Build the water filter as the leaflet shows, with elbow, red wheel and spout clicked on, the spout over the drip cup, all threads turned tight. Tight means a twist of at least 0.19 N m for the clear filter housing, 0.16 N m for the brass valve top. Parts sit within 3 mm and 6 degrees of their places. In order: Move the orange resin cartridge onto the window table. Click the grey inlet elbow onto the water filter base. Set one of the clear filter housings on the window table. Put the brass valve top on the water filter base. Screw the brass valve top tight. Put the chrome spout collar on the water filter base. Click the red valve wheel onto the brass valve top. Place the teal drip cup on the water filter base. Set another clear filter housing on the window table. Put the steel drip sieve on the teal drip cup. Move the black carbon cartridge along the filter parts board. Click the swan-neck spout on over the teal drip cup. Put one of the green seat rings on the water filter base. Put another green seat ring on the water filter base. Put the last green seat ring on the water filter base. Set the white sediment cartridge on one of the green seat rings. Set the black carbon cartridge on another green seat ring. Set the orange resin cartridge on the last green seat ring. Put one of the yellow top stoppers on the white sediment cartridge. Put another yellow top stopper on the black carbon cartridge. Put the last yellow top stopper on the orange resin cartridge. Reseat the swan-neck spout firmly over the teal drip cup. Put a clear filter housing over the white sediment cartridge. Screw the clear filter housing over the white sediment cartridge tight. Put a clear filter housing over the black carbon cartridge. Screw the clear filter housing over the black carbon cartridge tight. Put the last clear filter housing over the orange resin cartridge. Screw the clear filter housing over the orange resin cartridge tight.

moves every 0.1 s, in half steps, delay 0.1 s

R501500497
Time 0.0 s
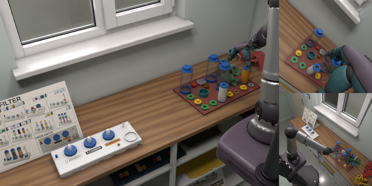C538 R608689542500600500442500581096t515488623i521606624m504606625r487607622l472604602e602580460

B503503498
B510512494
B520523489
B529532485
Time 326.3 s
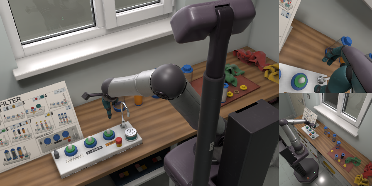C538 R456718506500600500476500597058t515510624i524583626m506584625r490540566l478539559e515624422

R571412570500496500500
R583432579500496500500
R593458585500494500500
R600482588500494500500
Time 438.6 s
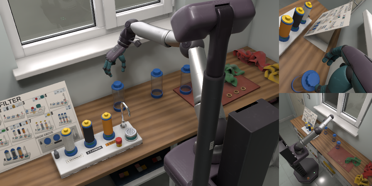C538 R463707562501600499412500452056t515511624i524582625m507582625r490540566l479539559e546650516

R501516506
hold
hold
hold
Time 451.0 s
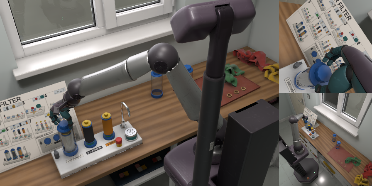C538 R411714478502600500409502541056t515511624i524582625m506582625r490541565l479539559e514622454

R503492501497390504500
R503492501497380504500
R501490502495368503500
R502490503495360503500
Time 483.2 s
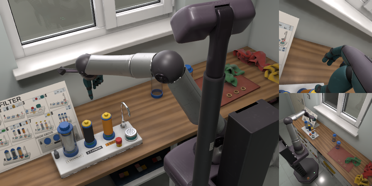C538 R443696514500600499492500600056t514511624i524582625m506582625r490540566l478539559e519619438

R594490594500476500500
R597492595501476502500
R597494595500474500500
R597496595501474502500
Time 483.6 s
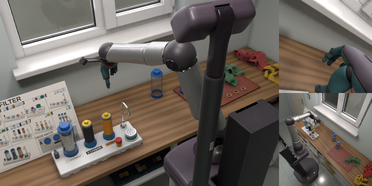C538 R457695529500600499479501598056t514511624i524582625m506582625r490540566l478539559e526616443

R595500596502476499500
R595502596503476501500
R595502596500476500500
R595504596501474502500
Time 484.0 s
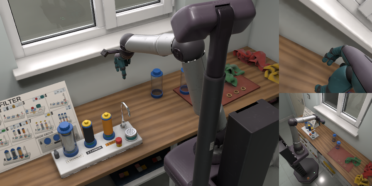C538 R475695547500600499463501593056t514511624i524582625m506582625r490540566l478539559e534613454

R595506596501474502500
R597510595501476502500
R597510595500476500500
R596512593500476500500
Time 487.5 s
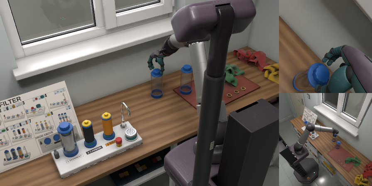C538 R514723589500600500432500573056t514511624i524582625m506582625r490540566l478539559e549627496

R502502499
hold
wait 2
Rt501505500i500495500m500495500
hold
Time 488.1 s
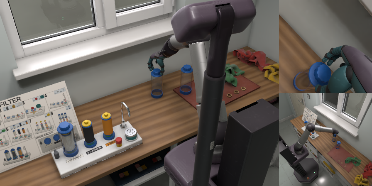C538 R514724589500600501432499573056t514511624i524582625m506582625r490540566l478539559e549628497

Rt500505500i500495500m500495500
Rt500504500i500495500m500495500
Rt500504500i500495500m500495500
Rt500504500i500495500m500495500
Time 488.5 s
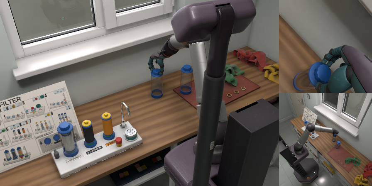C538 R514724589500600501432499573043t515517624i524575625m506575625r490540566l478539559e549628497

Rt500504500i500495500m500495500
Rt500504500i500495500m500495500
Rt500499500i499500500m500499500
Rt500505499i499499499m500498499
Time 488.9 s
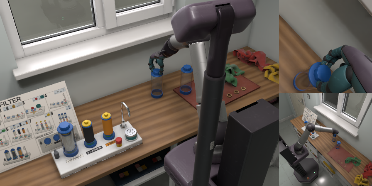C538 R514724589500600501432499573038t515519624i524571625m506571626r490540566l478539559e549628497

Rt501510498i499497499m500497498r500500498l501500498
Rt501513498i500495499m500495498r500500497
Rt501511498l501500497
Ri499494499m500494498r500500497
Rr500500497l501500498
Rl500500498
Rt500511498r500500497l500500498
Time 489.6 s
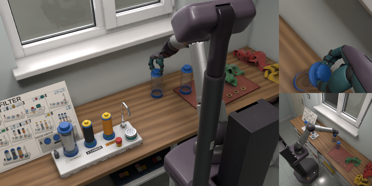C538 R514725589500600500432499573035t515521624i524571625m506571625r490540561l479539556e549628497

hold
R501494497m500494499r500501497l500501498
R499478494500498500500
R494460490500496500500
R483436478500494500500r500501499l500501498
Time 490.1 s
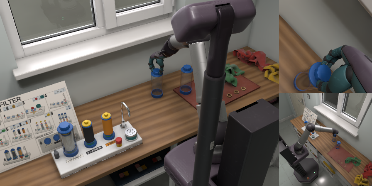C538 R514724589500600500431500573035t515521624i524571625m506571625r490541558l479540553e549627496

R471420464500490500500
R454416443500484500500
R440420426500478500500r499501499l500501499
R432428415500474500500
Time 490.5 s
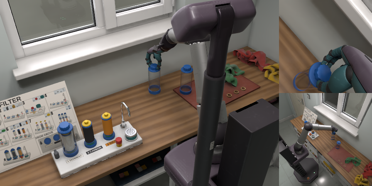C538 R510712584500600501428499569035t515521624i524571625m506571626r490541557l478541551e549622489

R427432410500472500500
R427434410500472500500
R426434409498472501500
R427434410498472501500
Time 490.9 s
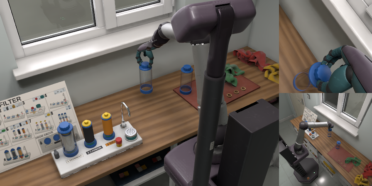C538 R497700569500600501418499557035t515521624i524571625m506571626r490542556l478542551e549617478

R426434409498472501500
R427434410500474500500
R427436410500474500500
R427434410500474500500
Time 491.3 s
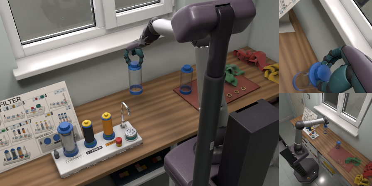C538 R485689554500600500409499542035t515521624i524571625m506571626r490542556l478542551e549613469

R429436409500472500500
R426438409498472501500
R425442407498472501500
R423452403500470500500
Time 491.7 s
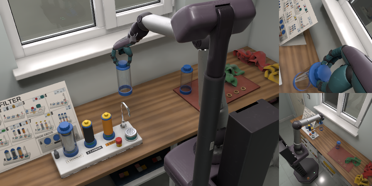C538 R472678538500600501404500527035t515521624i524571625m506571626r490542556l478542551e549611463

R422466402500470500500
R418478399500470500500
R418488399498470501500
R417492397498470501500
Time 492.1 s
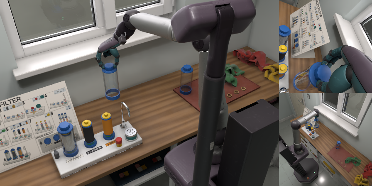C538 R458672521500600501401500510035t515521624i524571625m506571626r490542556l478542551e548611460

R420494398500468500500
R422496402500470500500e465508503
R426500409500472500500
R437508421498476501500
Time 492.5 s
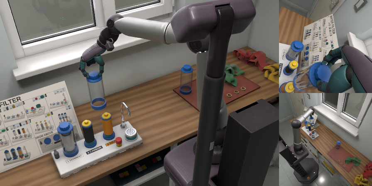C538 R443671504500600500400500492035t515521624i524571625m506571626r490542556l478542551e544612461

R450516436498480501500
R467520454499486503500
R478520469501492502500
hold
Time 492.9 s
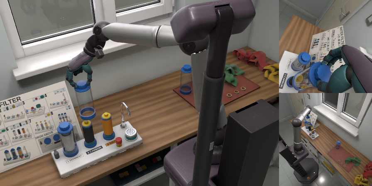C538 R434674492500600500402500479035t515521624i524571625m506571626r490542556l478542551e539614462

R497506490500498500500
hold
hold
hold
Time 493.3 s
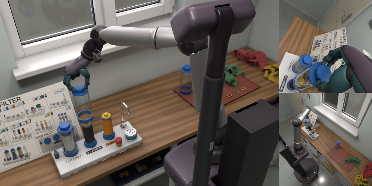C538 R432676490500600500403500477035t515521624i524571625m506571626r490542556l478542551e538614462

hold
hold
R504496500
R505496502
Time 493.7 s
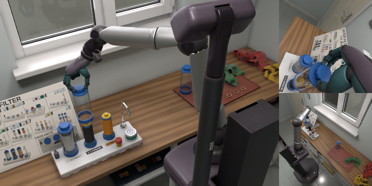C538 R432676490500600500403500477035t515521624i524571625m506571626r490542556l478542551e537614463

hold
hold
hold
R503512498501500502500
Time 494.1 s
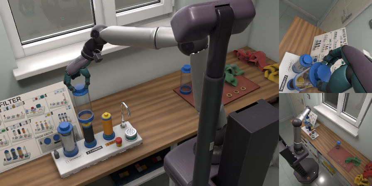C538 R432676490500600500403500477035t515521624i524571625m506571626r490542556l478542551e538614463

R503528496504500503500
R503548496
R503560496
R503570498
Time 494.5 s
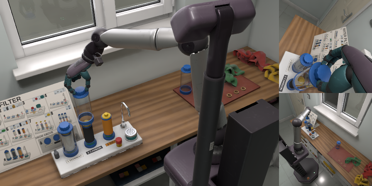C538 R432680490499600501403499477035t515521624i524571625m506571626r490542556l478542551e538614463

R503574498
R503576498
R503576498
R503574501
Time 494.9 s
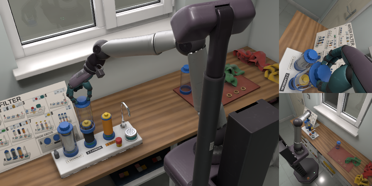C538 R432693490499600501403500477035t515521624i524571625m506571626r490542556l478542551e536615465

R503574501
R504570500
R503564498
R503550498
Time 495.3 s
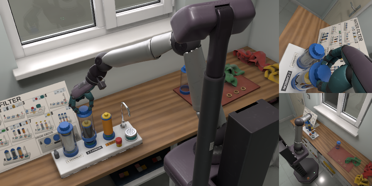C538 R432707490499600501403499477035t515521624i524571625m506571626r490542556l478542551e532618470

R503538498
hold
R503508501
Ri500495499m499493497r500501500
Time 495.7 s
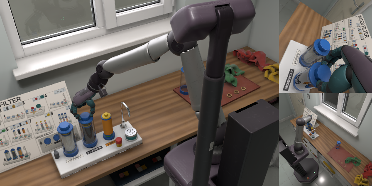C538 R432714490499600501403499477035t515521624i524571625m506571626r490542556l478542551e531619472

hold
R503500498
hold
R503500498500514500500t501514497i500494499m500493498
R502498499500542500500t501515497i500493499m500492498
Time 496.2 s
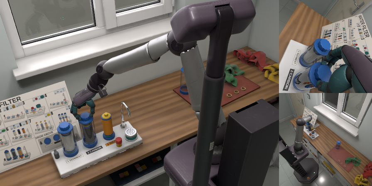C538 R432714490499600501403499478035t514521624i524570625m505571625r490543556l478542551e531619472

R502500499500564500500i499493499
R502500499501576502500t502515497
R502500499501578502500
R503500501501578502500
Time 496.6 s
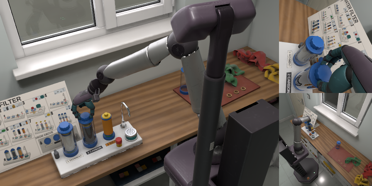C538 R432714490500600501401500513034t514521624i524570625m505571625r490543556l478542551e530616462

R503498501502580499500e466502393
R503500501502580499500
R503500501502580499500
R503500501502592499500
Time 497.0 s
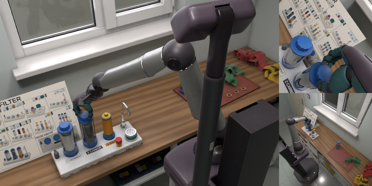C538 R432714490500600501417500556034t514521624i524570625m505571625r490543556l478542551e525616445

R503498501503610501500
R503498501504626500500
R503498501504634500500
R503498501503638498500
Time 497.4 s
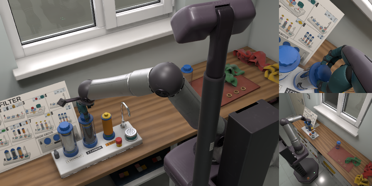C538 R432714490501600500468500595034t514521624i524570625m505570625r490543556l478542551e514624425

R503498501502638499500
R503498501502638499500
R503498501499638498500
R504500500499622498500
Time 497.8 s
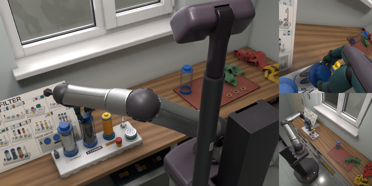C538 R432714490501600501547499588034t514521624i524570625m505571625r490543556l478542551e497641418

R503500498499600498500t504516497i499493498
R503498498499568498500
hold
hold
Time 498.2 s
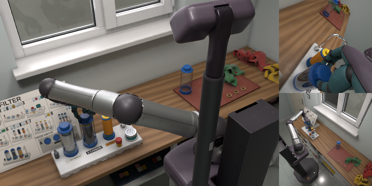C538 R432714490502600500587499549034t514521624i524570625m505571625r490543556l478542551e484654429

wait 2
Rt502511498i499494499m500494498
Rt500503500i500498500m500498500
R503496501t500499500i500501500m500501500
R502494499500496500500t500497500i500503500m500503500
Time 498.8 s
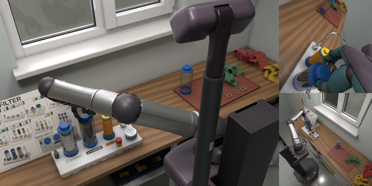C538 R432714490502600499588499548036t515520624i524571626m505571626r490543556l478542551e484655430

R502492499500472500500t500495500i500506500m500506500
R503492498501442502500t500490500i500511500m500511499r500498504l500499501
R503492498499406503500t500493500i500508500m501508500r500499504l501498505
R503494498500380504500i499505500r500498507l501497505
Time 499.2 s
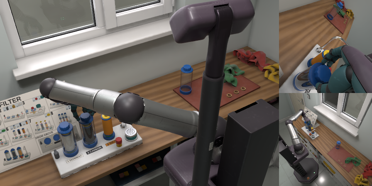C538 R432713491501600499571500570054t514512624i524581626m505581625r490541559l478541552e489649424

R503496498499364503500t501500500l501498506
R505498497501358502500r500499505l500500503
R505500497501358502500r500500502l500500503
R504500495501360502500r500500502
